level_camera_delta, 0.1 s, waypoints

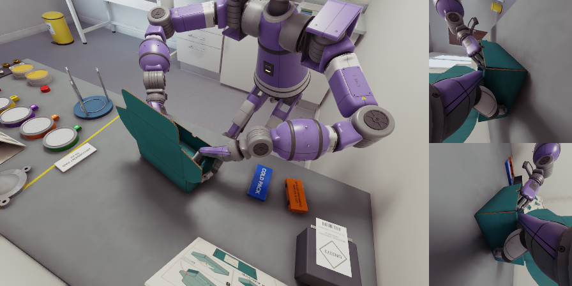R -181 548 489, -43 71 -56, 78 -1 -62, 6, tips 17 37 124, 21 58 124, 4 58 125, -12 62 121. L -7 546 346, -46 70 -55, 77 1 -63, 6, tips 15 -37 124, 20 -57 124, 4 -60 124, -13 -58 122. Base. Camera 1378, 6 74 67, 100 -8 0

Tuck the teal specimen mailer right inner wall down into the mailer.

R513501469499478501495t499510496i500496499m500499499r500501500 L536503506500479500494t503488497i500504498m500500500r500502499 B500500500
